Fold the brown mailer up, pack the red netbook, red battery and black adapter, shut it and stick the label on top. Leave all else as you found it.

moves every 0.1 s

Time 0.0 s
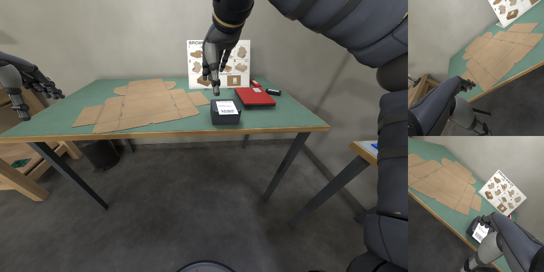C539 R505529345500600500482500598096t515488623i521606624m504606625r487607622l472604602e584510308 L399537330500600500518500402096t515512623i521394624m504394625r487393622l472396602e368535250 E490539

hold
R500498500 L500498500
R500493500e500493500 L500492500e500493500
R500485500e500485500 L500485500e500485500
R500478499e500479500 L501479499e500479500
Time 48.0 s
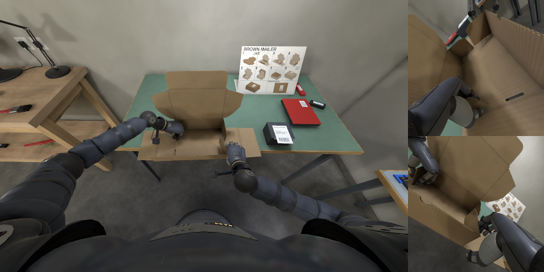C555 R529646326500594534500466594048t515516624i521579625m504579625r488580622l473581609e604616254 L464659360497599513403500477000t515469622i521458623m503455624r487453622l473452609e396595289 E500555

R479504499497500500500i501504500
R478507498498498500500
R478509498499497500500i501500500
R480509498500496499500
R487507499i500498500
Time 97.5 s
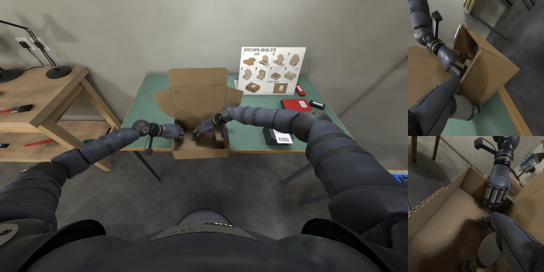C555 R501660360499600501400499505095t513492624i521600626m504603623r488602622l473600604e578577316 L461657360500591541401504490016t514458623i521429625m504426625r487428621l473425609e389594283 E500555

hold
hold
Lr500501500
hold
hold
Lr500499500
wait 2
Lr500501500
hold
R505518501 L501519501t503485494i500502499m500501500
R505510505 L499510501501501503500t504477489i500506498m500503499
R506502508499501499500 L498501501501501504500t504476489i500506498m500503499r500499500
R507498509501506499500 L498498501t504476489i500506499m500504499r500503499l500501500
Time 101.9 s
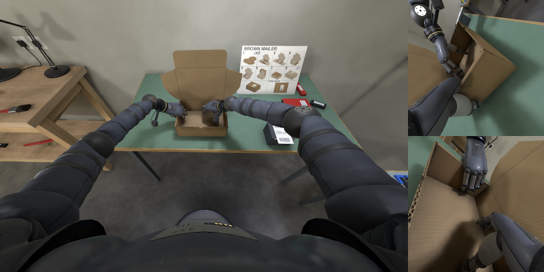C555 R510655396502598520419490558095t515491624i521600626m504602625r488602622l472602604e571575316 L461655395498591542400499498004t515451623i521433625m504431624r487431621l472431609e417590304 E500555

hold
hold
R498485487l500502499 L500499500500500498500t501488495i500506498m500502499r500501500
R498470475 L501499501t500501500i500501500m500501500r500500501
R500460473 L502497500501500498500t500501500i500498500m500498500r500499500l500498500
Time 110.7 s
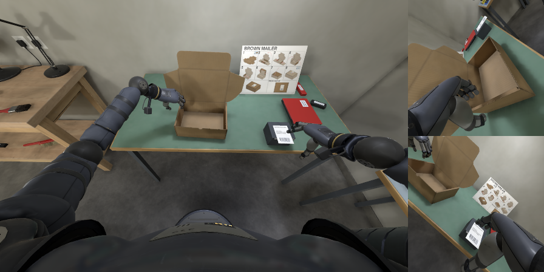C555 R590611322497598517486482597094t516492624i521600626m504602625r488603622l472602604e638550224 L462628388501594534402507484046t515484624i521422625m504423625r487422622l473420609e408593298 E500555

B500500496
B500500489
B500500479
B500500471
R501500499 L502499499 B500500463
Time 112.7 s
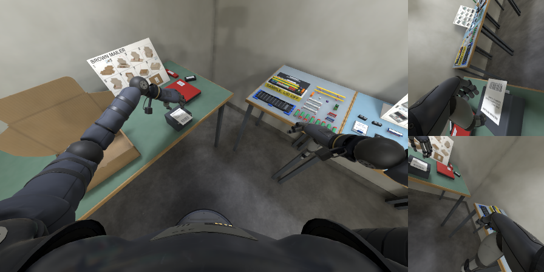C555 R590612321497598517486482597094t516492624i521600626m504602625r488603622l472602604e638550227 L462628388501594534402507484046t515484624i521422625m504423625r487422622l473420609e406593295 E500555

B500500425
B500500430
B500500435
B500500441
B500500447
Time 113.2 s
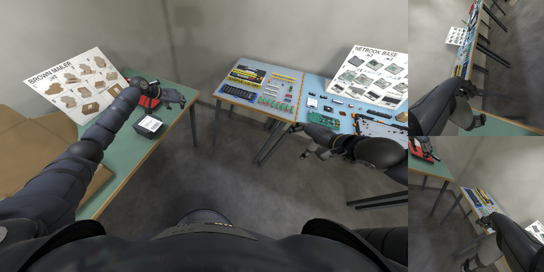C555 R590612321497598517486482597094t516492624i521600626m504602625r488603622l472602604e638550226 L462628388501594534402507484046t515484624i521422625m504423625r487422622l473420609e407593296 E500555

B500500453
R499499501 L499500499 B500500460
L498500499 B500500469
B500500477
R499500500 B500500485
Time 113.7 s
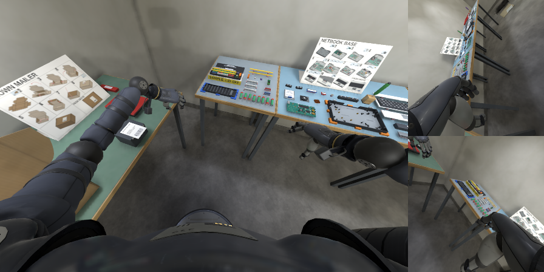C555 R590611321497598517486482597094t516492624i521600626m504602625r488603622l472602604e638550224 L462628387501594534402507484046t515484624i521422625m504423625r487422622l473420609e408593297 E500555

R498500501 L498500500 B500500493
B503500499
B511500500
B521500500
B530500500
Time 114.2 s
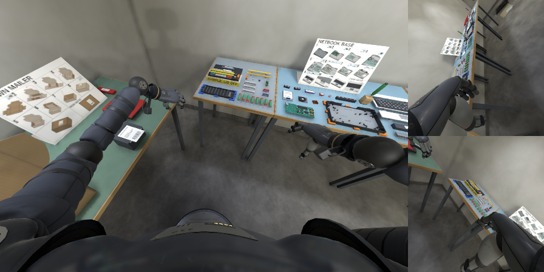C555 R590611322497598518486482597094t516492624i521600626m504602625r488603622l472602604e638550223 L462627388501594535402507484046t515484624i521422625m504423625r487422622l473420609e408593297 E500555

B538500500
B546500500
B553500500
B558500500
R500501501 B563500499
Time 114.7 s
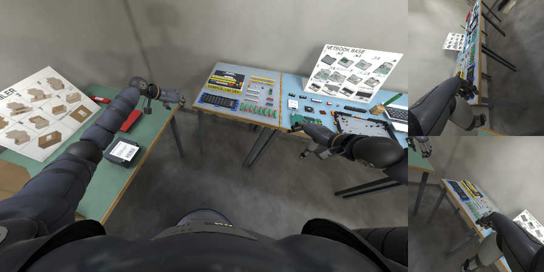C555 R590611322497598518486482597094t516492624i521600626m504602625r488603622l472602604e638550221 L462628388501594534402507484046t515484624i521422625m504423625r487422622l473420609e408593295 E500555

B567500499
B570500499
B570500499
B570500499
B569500500
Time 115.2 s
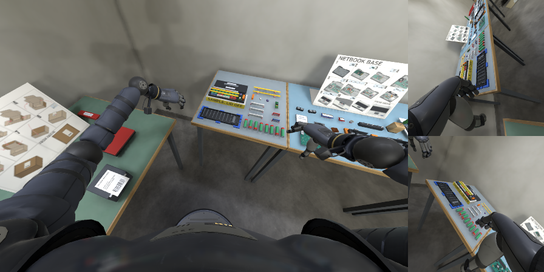C555 R590612321497598517486482597094t516492624i521600626m504602625r488603622l472602604e638550220 L462628387501594534402507484046t515484624i521422625m504423625r487422622l473420609e408593294 E500555

B566500500
B561500499
B556500499
B550500500
B543500500
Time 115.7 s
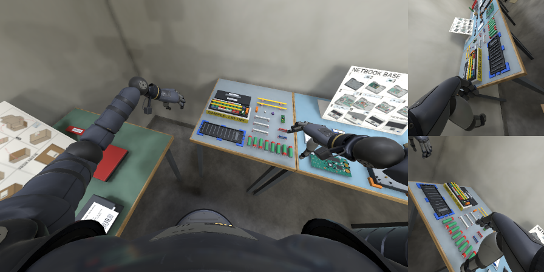C555 R590612321497598517486483597094t516492624i521600626m504602625r488603622l472602604e638550223 L462628387501594534402507484046t515484624i521422625m504423625r487422622l473420609e408593297 E500555

B535500500
B527500499
B518500500
hold
hold
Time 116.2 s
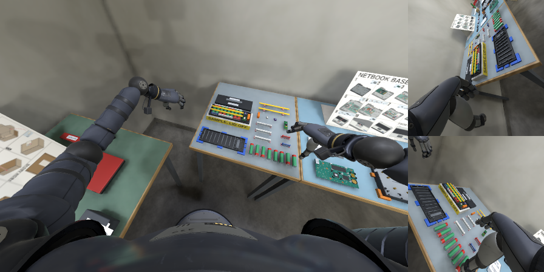C555 R590612321497599517486483598094t516492624i521600626m504602625r488603622l472602604e638550223 L462628387501594534402507484046t515484624i521422625m504423625r487422622l473420609e408593297 E500555

hold
hold
hold
hold
hold
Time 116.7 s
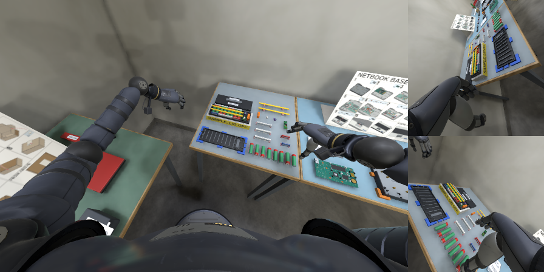C555 R590612321497598517486482597094t516492624i521600626m504602625r488603622l472602604e638550223 L462628387501594534402507484046t515484624i521422625m504423625r487422622l473420609e408593298 E500555

L500499499
hold
hold
L485502486501496497500
L470504470502492494500
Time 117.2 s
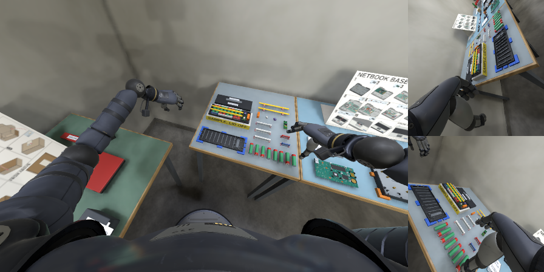C555 R590612321497598517486483597094t516492624i521600626m504602625r488603622l472602604e637550223 L457628383502594535402509480046t515484624i521422625m504423625r487422622l473420609e405595295 E500555

L462505462502491492500
L462503462502491492500
L464504463502491492500
L465505464501491492500
L465505465501491492500
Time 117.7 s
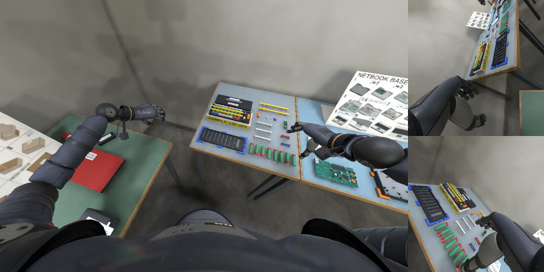C555 R590612321497598517486482597094t516492624i521600626m504602625r488603622l472602604e638550223 L438630364509591539410525465046t515484624i521422625m504423625r487422622l473420609e385599268 E500555

L464505464502491493500
L463505463502491493500
L463505463502491493500
L464506464501491492500
L465506464501491492500
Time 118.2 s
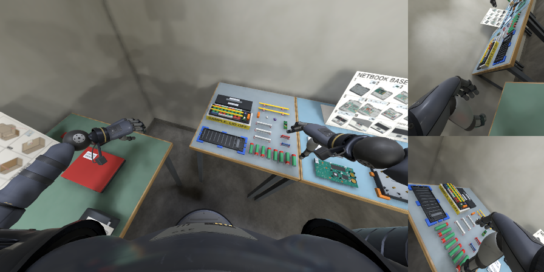C555 R590612322497598517486482597094t516492624i521600626m504602625r488603622l472602604e638550224 L419633345515588545422538451046t515484624i521422625m504423625r487422622l473420609e373591240 E500555

L464506463501491493500
L463507463501491493500
L463507462502490492500
L462507462502490492500
L462507462501491493500
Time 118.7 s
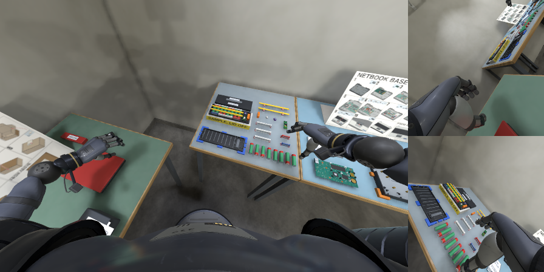C555 R590611322497598517486482597094t516492624i521600626m504602625r488603622l472602604e638550224 L402635327518584551436550441046t515484624i521422625m504423625r487422622l473420609e379594213 E500555

L463507462501491493500
L463508462501491492500e525509468
L463508461501491492500e523507473
L463508461501491492500e522506477
L463508462502490492500e520505482
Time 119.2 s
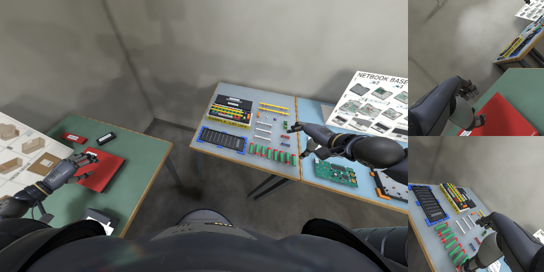C555 R590611322497598517486482597094t516492624i521600626m504602625r488603622l472602604e638550224 L379638305521579557456560433046t515484624i521422625m504423625r487422622l473420609e392598197 E500555

L464507462502490492500
L464507462501491493500
L463507462501491493500
L465506465502491493500
L478504478501495495500
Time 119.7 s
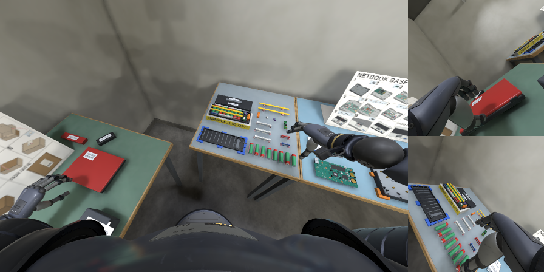C555 R590612322497598517486482597094t516492624i521600626m504602625r488603622l472602604e638550224 L361641285520574564476567430046t515484624i521422625m504423625r487422622l473420609e399600191 E500555

hold
hold
hold
hold
hold
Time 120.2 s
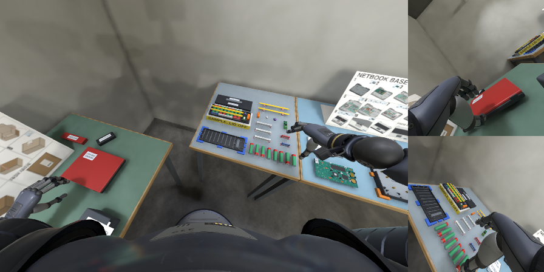C555 R590612322497598517486482597094t516492624i521600626m504602625r488603622l472602604e638550224 L360641285521574563477567429046t515484624i521422625m504423625r487422622l473420609e399600191 E500555

hold
L500501501
hold
hold
hold
L501512504506500498500
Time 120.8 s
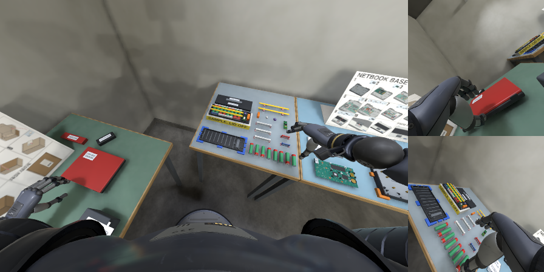C555 R590612322497598517486482597094t516492624i521600626m504602625r488603622l472602604e638550224 L360641285521574563477567429046t515484624i521422625m504423625r487422622l473420609e399601192 E500555

L502524508512500496500
L502530511515500495500
L502528512513500496500
L504519515508500497500
L505507517
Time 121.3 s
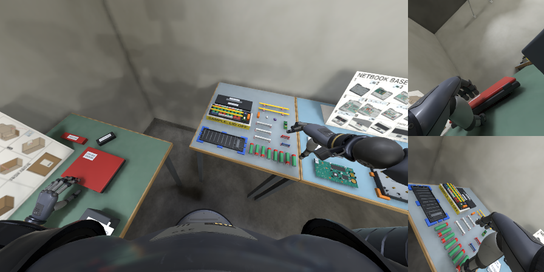C555 R590612321497598517486482597094t516492624i521600626m504602625r488603622l472602604e638550223 L362653291526557578482582446046t515483624i521422625m504423625r487422622l473420609e402613207 E500555

L506501516
L505500513
L503499511501500500500
L503496509502500500500t500501500
L502490505505500499500
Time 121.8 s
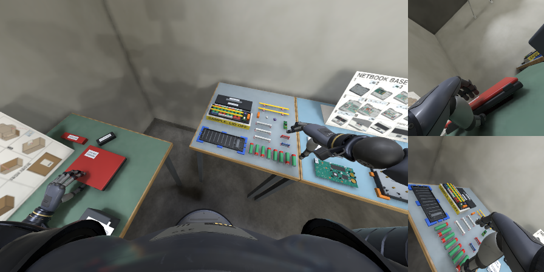C555 R590612322497598517486482597094t516492624i521600626m504602625r488603622l472602604e638550224 L364653298526556578482583447047t515485624i521422625m504423625r487422622l473420609e403615210 E500555

L501484502508500497500
L501477502510500496500t500497500
L502473504509500497500e509507503
L503469510503500500500t500497500
L505468516494500502500t500496500
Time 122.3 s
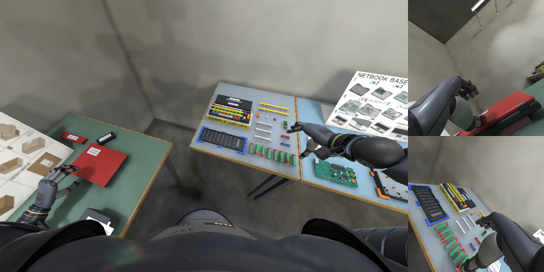C555 R590611322497598517486482597094t516492624i521600626m504602625r488603622l472602604e638550224 L365640301528545585485589457047t515485624i521422625m504423625r487422622l473420609e406617211 E500555

L506471519487500504500t500498500
L507474520484500505500
L507477521482500506500t500501500
L508480522482500506500e469468487
L508482524482499506500
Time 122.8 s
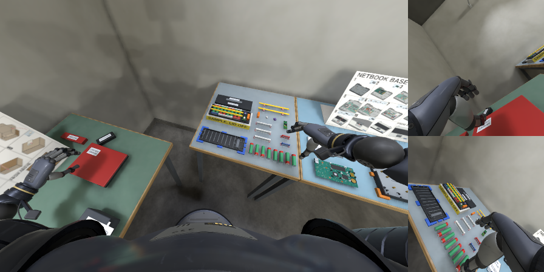C555 R590612322497598517486482597094t516492624i521600626m504602625r488603622l472602604e638550224 L368628312523570567478571433046t515484624i521422625m504423625r487422622l473420609e396606202 E500555

L508484525482499507500
L508487525482500507500
L509489524482500506500
L509491524482500506500
L509493523483500505500e468457530
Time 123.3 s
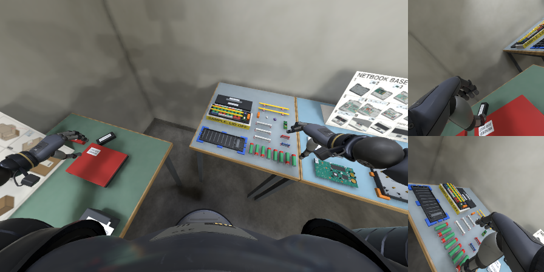C555 R590612322497598517486482597094t516492624i521600626m504602625r488603622l472602604e638550224 L372622324513591540471542414046t515484624i521422625m504423625r487422622l473420609e374580208 E500555

L506496515490500503500e483477521
Le495493507
hold
L499499498500499500500
hold
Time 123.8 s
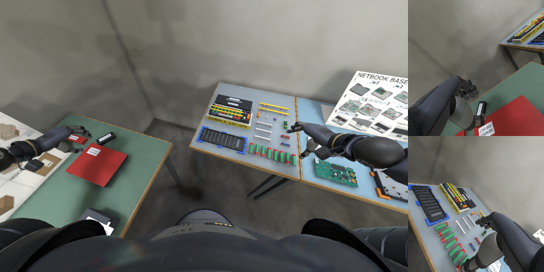C555 R590611322497598517486482597094t516492624i521600626m504602625r488603622l472602604e638550224 L374621327510594531470533410046t515484624i521422625m504423625r487422622l473420609e369574214 E500555

hold
L502502506499500500500t500496500i500504500m500504500r500504500l500504500e499503506
L503503510t500495500i500505500m500505500r500505500e497501512
L504503513498500501500i500505500m500505500r500505500l500504500e496499514
L504504513t500496500i500505500m500505500r500505500l500504500e496499514
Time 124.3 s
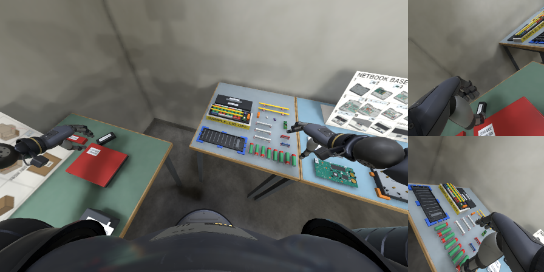C555 R590611322497598517486482597094t516492624i521600626m504602625r488603622l472602604e638550224 L374622330510595530470531410039t515480624i521427625m504427625r487426622l473423609e368574217 E500555

L504504513498500501500t500496500i500505500m500505500r500505500l500505500
L504504512t500496500i500505500m500505500r500505500l500505500
L504505511498500501500t500496500i500505500m500505500r500505500l500505500
L504508510t500496500i500505500m500505500r500505500l500505500
L503510510498500501500t500496500i500505500m500505500r500505500l500505500
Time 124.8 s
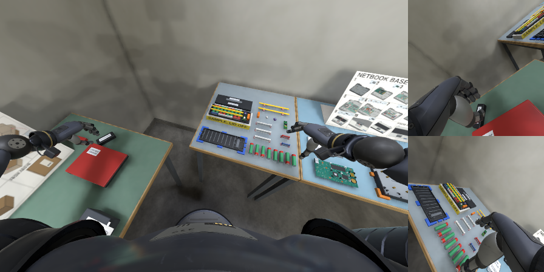C555 R590611322497598517486482597094t516492624i521600626m504602625r488603622l472602604e638550224 L377625336508596526470527409026t515475624i521434625m504434625r487433622l473431609e365570225 E500555

L502512508497499501500t500495500i500505500m500505500r500505500l500505500
L501508504t500495500i500505500m500505500r500505500l500505500
Lt500495500i500505500m500505500r500505500l500505500
Lt500495500i500505500m500505500r500505500l500505500
Lt500495500i500505500m500505500r500505500l500505500
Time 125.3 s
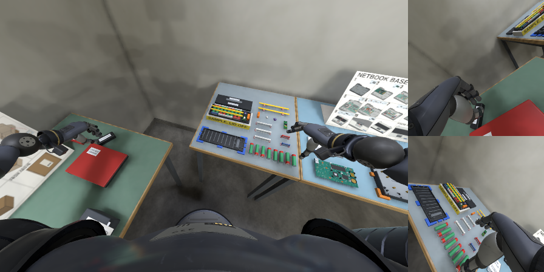C555 R590611321497598517486482597094t516492624i521600626m504602625r488603622l472602604e638550223 L377628339507597523470524408011t515468624i521442626m504442625r487441622l473439609e364567229 E500555

Lt500495500i500506500m500505500r500505500l500505500
Lt500495500i500506500m500505500r500505500l500505500
Lt500495500l500505500
Lt500495500
L500500500t500496499i499503499m500502500
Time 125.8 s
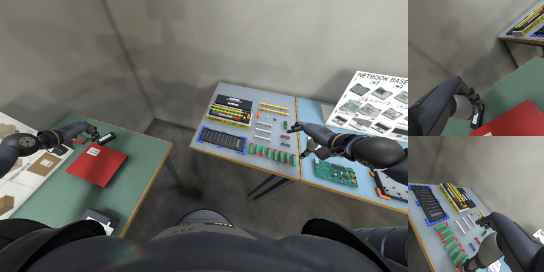C555 R590611321497598517486482597094t516492624i521600626m504602625r488603622l472602604e638550224 L377628338507597523470524408000t515461625i521449626m504449625r487448622l473446609e364567229 E500555

Lt501486495i499508497m500504498
Lt501485494i499509496
Lt501492497i500505498m500501499
Lt501498499i500503499m500499500
L501499501i500503499
L502493506498500501500t500498499i499503499
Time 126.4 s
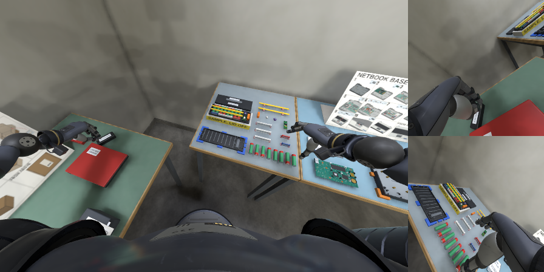C555 R590611322497598517486482597094t516492624i521600626m504602625r488603622l472602604e638550224 L377628339507597523470524408000t515458624i522449626m504450625r487449622l473447609e364567230 E500555

L503486509496500501500m500501500
L502479504495501501500
L499476494495501501500
L495472483496500501500
L493472477496499501500
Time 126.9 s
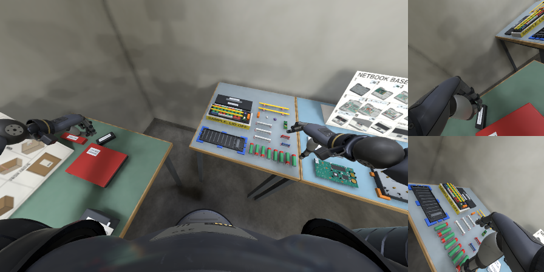C555 R590612321497598517486482597094t516492624i521600626m504602625r488603622l472602604e638550223 L377617337505599516469517406000t515459624i521449626m504451625r487449622l473447609e363565229 E500555

L495482484497500501500
L498494494
hold
hold
L495507485507500498500m501500500l500499500e510520476
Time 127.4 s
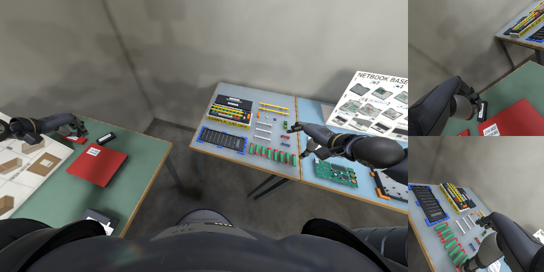C555 R590612321497598517486482597094t516492624i521600626m504602625r488603622l472602604e638550223 L376613333504599513469514406000t515459624i521449626m504451625r487449622l473447609e365568226 E500555

L489513468514500496500t501503501i500496501m500493501r500494501l499493501e524543454
L486517459517500494500t500516501i500484501m500481502r500482501l498487501e536553447
L487515460518500494500t500524501i501477500m500479501r500477501l499477500e542550455
L487515461517500494500t500521500i500481499m500480499r501484499l500484500e545545463
L487516460517500494500i500488499r501491499l501491499e546541472
